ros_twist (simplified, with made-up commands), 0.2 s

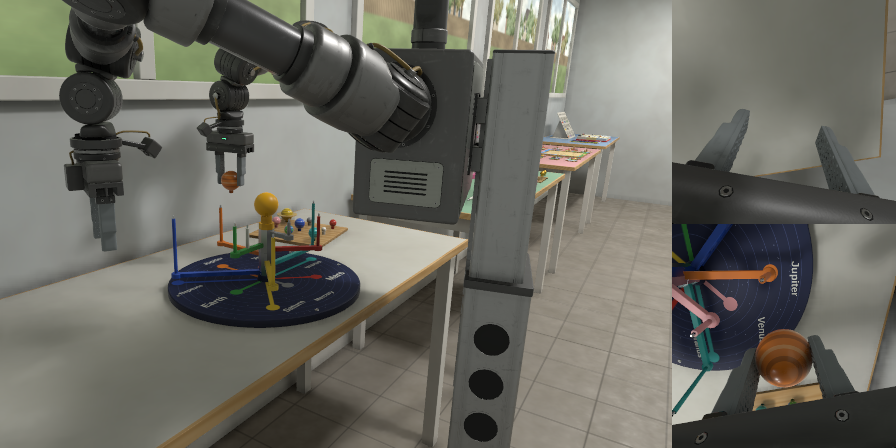R 548 -162 226, 0 -1 -100, 100 -5 0, 46. L 473 371 231, 0 0 -100, -77 64 0, 65. Base. Camera -93 995 469, 29 -92 -26, -95 -30 3

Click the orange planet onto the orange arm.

right_twist: {linear: {x: -0.021, y: 0.141, z: 0.070}, angular: {x: 0.00, y: 0.00, z: 0.00}}
right_gripper: {position: 0.036}
left_twist: {linear: {x: 0.000, y: 0.000, z: 0.000}, angular: {x: 0.00, y: 0.00, z: 0.00}}
left_gripper: {position: 0.065}
cmd_vel: {linear: {x: 0.000, y: 0.000}, angular: {z: 0.00}}
